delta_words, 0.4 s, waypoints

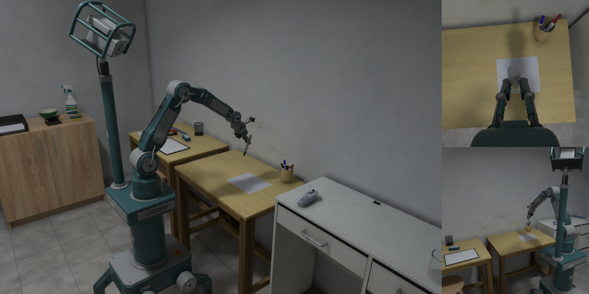R 154 675 1757, 45 84 31, 56 0 -83, 14. Base. Camera 842, 0 37 93, 100 0 0

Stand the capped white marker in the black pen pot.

R right 0 close 14 B491632497
